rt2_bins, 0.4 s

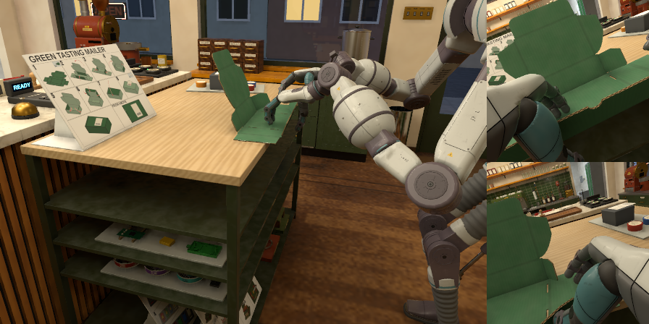R 704 -167 925, 37 64 -67, 90 -42 10, 62, tips 20 17 153, 30 99 155, 6 99 154. L 680 61 875, 22 -22 -95, -97 2 -23, 78, tips 22 -9 153, 30 -107 154, 6 -107 154. Base. Camera 469 1294 1240, 26 -88 -39, -96 -29 1

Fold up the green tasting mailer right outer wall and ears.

0 134 167 131 145 132 139 119 129 127 129 128 129 127 128 130 128 128 128 128 128 128 128 95 128 128 128 128 128 128 128 128 128 128 128 128
